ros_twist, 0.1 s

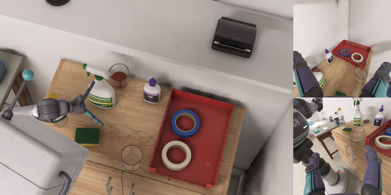R 302 -108 196, -20 93 -30, 98 17 -12, 83, tips 0 -50 96, 8 49 97, -8 49 97. L 309 303 357, 93 -19 -31, -24 -96 -14, 83, tips 0 73 79, 8 -72 81, -8 -72 81. Camera 73 -366 1791, 23 38 -89, 88 -48 2

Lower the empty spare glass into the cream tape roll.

right_twist: {linear: {x: 0.002, y: 0.001, z: -0.083}, angular: {x: 0.00, y: 0.00, z: 0.00}}
right_gripper: {position: 0.083}
right_thumb: {thumb_x: 0.000, thumb_y: 0.000, thumb_z: 0.000}
right_index: {index_x: 0.000, index_y: 0.000, index_z: 0.000}
right_middle: {middle_x: 0.000, middle_y: 0.000, middle_z: 0.000}
left_twist: {linear: {x: -0.001, y: 0.004, z: -0.079}, angular: {x: 0.00, y: 0.00, z: 0.00}}
left_gripper: {position: 0.083}
left_thumb: {thumb_x: 0.000, thumb_y: 0.000, thumb_z: 0.000}
left_index: {index_x: 0.000, index_y: 0.000, index_z: 0.000}
left_middle: {middle_x: 0.000, middle_y: 0.000, middle_z: 0.000}
